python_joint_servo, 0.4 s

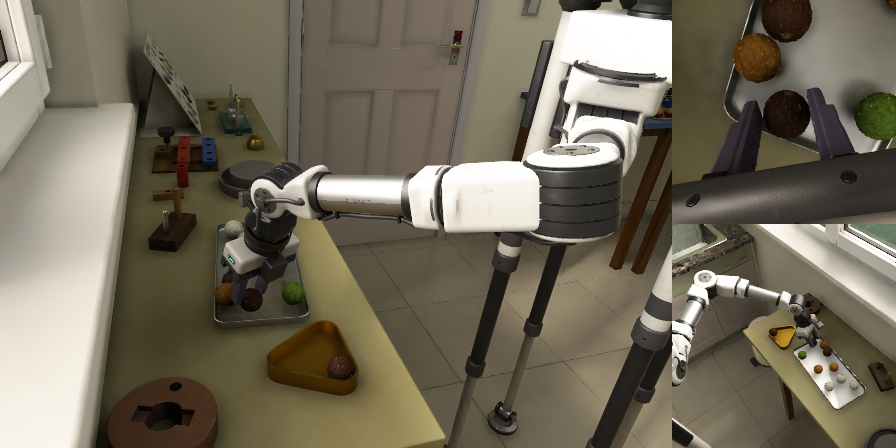R joints -24 96 104 98 82 56 16, 726 -283 851, 4 -34 -94, -100 -6 -2, 38. Torso joints 640. Camera 1079 306 1352, -59 -65 -48, -76 65 6
arm.servo_j([-0.419, 1.676, 1.815, 1.716, 1.427, 0.977, 0.275])
arm.gripper.move(0.038)
torso.move(0.640)

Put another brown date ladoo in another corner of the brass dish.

arm.servo_j([-0.599, 1.541, 1.782, 1.824, 1.465, 0.757, 0.350])
arm.gripper.move(0.037)
